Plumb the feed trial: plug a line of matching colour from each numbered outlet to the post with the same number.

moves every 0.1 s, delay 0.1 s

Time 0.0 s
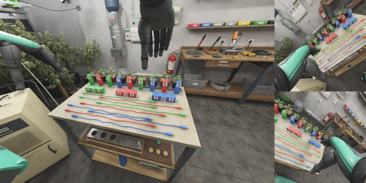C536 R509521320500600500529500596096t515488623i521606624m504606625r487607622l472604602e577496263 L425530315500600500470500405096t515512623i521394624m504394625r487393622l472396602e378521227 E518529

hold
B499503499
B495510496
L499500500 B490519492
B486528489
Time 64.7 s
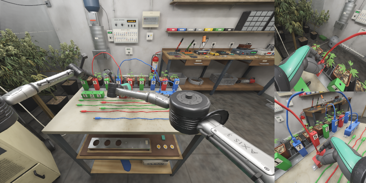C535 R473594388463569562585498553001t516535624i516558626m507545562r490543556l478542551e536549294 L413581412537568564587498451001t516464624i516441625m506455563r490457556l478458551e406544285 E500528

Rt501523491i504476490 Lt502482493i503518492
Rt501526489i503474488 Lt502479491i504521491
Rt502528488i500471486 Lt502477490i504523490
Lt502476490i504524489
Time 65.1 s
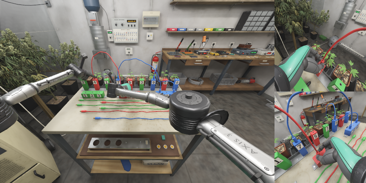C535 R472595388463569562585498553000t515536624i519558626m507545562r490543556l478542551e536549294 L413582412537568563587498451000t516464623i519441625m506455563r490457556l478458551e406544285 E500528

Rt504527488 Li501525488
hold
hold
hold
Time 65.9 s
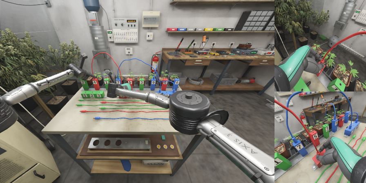C535 R473595388463569562585498553000t515536624i516558626m507545562r490543556l478542551e536549294 L413581412537568563587498451000t516464623i516441625m506455563r490457556l478458551e406544285 E500528

hold
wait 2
R499503501t505532485i507467483 L501504501t504472487i506528486
R499504500t505536482i507463479 L502505501t504468483i507532482
R498507500t505536481i508463478 L502508501t504467483i507533482
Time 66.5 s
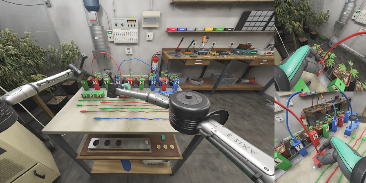C535 R473595388463569562585498553000t515536624i516558626m507545562r490543556l478542551e535549294 L413581412537568564587498451000t516463623i516441625m506455563r490457556l478458551e406545285 E500528

R498510500 L502509501i507533481
R498511500i508462478 L502511501i507534481
R498511500 L502512501e501500501
R498511501 L502512502
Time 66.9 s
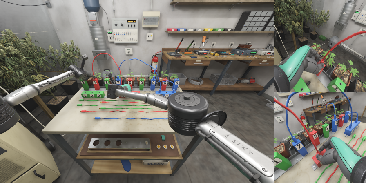C535 R472596388463569563585497553000t516537624i516558626m507545562r490543556l478542551e534550294 L413583412537567564587499451000t516463623i516441625m506455563r490457556l478458551e406545285 E500528

hold
hold
hold
hold
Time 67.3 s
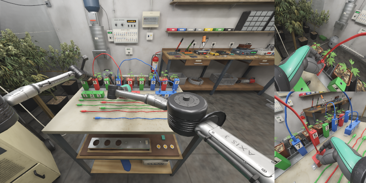C535 R472597388463569563585497553000t516537624i516558626m507545562r490543556l478542551e534550294 L413584412537567564587499451000t516463623i517441625m506455563r490457556l478458551e406545285 E500528

hold
hold
hold
hold
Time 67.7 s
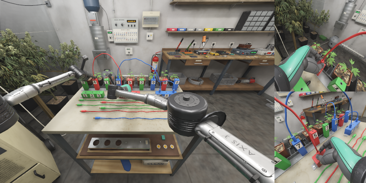C535 R472597388463569563585497553000t516537624i516558626m507545562r490543556l478542551e534550294 L413584412537567564587499451000t516463623i516441625m506455563r490457556l478458551e406545285 E500528

hold
hold
R499503500 L501503501
R500500500 L500499500
R500499500 L500497500
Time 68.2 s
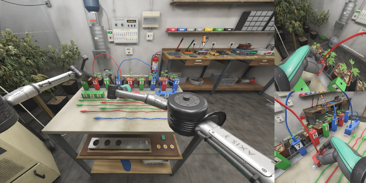C535 R472596388463569563585497553000t516537624i516558626m507545562r490543556l478542551e535550294 L413583412537568564587499451000t516463623i516441625m506455563r490457556l478458551e406545285 E500528

R500498500 L500497499
Lt504474488i505528486
Rt503530486i507468483 Lt503481493i504521491m500499499r500499499
Rt502522491i505475489m500501499r500501499l500501499 Lt503478490i504524488
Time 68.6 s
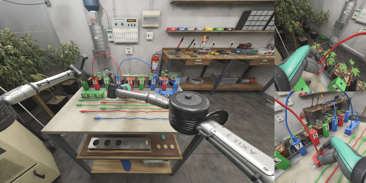C535 R473596387463569562585498553000t515537624i516558626m507545562r490543556l478542551e536550294 L413583411537568563587498451000t515463623i516441625m506455563r490457556l478458551e405544284 E500528

Rt501517494i504480492 Lt504474488i502528486
Rt502519493i504478491 Lt505470485i497530483m500500501
Rt501518494i503480492m500500501l500499500 Lt509468483i504534480
Rt502522491i502477489 Li506533481
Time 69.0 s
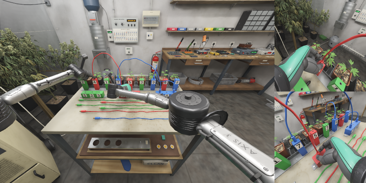C535 R472596387463569562585498553002t515536624i519558626m507546561r490544555l478543550e535550293 L413582411537568563587498451000t511463623i517442625m506454562r490456555l478458550e405544284 E500528

Rt503526489i503473487r500499501 Lt511468483
Rt503519493i504481492r499500500
hold
Rt503520492i503479491l501500501
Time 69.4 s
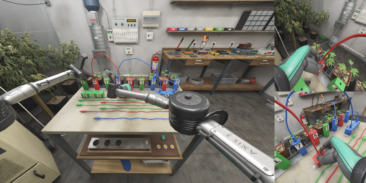C535 R472596387463569562585498553001t514535624i517558626m507546562r490543555l478542550e535550294 L413582411537568563587498451000t511463623i517442625m506455563r490456555l478458550e405544284 E500528

Rt503522491i502477490 Lt512468483
Rt502519493i500480491 Lt509475488i504526487
Rt501506498i501494498l500500499 L500500499t503491497i501509497
R500500500t501500500i503501500 Lt499500500i500499500
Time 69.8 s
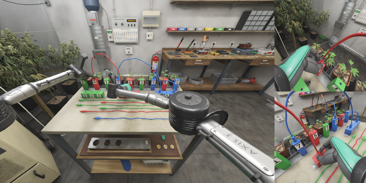C535 R473596387463569562585498553002t514535624i516558626m507546562r489544555l478542551e536550294 L413582411537568563587498451000t512463623i517442625m506455563r490456555l478458550e405544284 E500528

Rt501499500i503501500 Lt499501500i499499500
Rt501498500i502501500 Lt500501500i499499500
Rt501498500i501502500 L500500500t501502500i500499500
R501499499t501495500i500506500m500499502r500499501l500499501 L499499499t501506500i500496500m500501502r500501501l500501501
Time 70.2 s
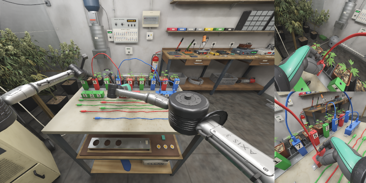C535 R473596388463569562585498553005t515533624i519560626m507546562r489544555l478542550e535550294 L413582412537568563587498451003t511465623i516439625m506454563r490456555l478458550e406544284 E500528

R504494493t500495500i498506500m500498506r501498503l501498505 L497493494t503508501i500494500m500499504r500504503l501503503
R508486487i497504500m500498507r501498507l501499504 L493487487t503505501i499496500m500500505r500502504l500501504
R512479481i497501499m500499507r500499504l501499506 L492481479i499499500m500500506r500501507l501502504
R515477477499499499500m499500506r500497504 L493479472499501501500r500500506l501501505
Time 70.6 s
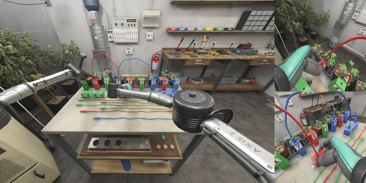C535 R474594386463569562585498553012t515528624i518566626m507544566r490542557l478540553e540548295 L412581410537568563587498451012t513471624i516434625m506454566r490459557l478460552e402543282 E500528

R516477476497497495500m500500502r500498504l500500503 L500479464497503505500
R518478477494494490500m500500502 L507483458494505509500t501500500m500500502r500501503l500499503e473487472
R521478475491492485500m500500502l500500502 L514486453493507512500r500500502l500500502e476487473
R527477474490491482500r500501501 L517489450492508514500m500500502r500500502e479489474
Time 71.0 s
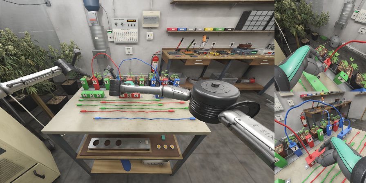C535 R480585376465574558582494557012t515527624i515566625m507543572r490539564l478540557e552541298 L411572396534572560586502448013t514472624i515434625m507455571r490460564l479461558e391539272 E500528

R534481476489490481500r500501501l501500501 L521494450491509515500e484492478
R541488481487489479500r500501501l501500501 L524498455490509516500m500501501e490494485
R548496489487489479500 L522502469489511518500m500501501e498492496
R552504495487489479500 L517507482488512520500e505494507
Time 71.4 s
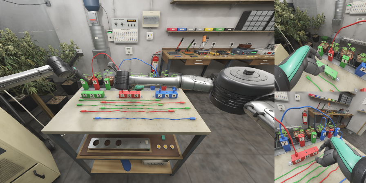C535 R494578366480588542571483569012t515527624i515566625m506543574r490540565l479540559e565532297 L419569376524584548578513438012t515472624i515434625m507455573r490460566l479461559e384536263 E500528

R553507499488489479500 L515509492487512521500m500501501
R553509500488489479500 L515512494487512521500
R553508499488489479500 L516512495488512521500
R553508498488489480500 L516513495488511521500
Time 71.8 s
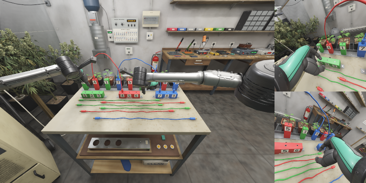C535 R516581364502597526553477582012t515527624i515566625m506543574r490540566l479540560e578528294 L425573370505595529561520424012t515472624i515434625m507457574r490460566l479461559e387533266 E500528

R553508498488489480500 L517515496488511521500
R553509499488489480500 L517516497488511521500
R552510500488489479500 L517517497488512521500e519493518
R552510499488489479500 L516516496488512521500
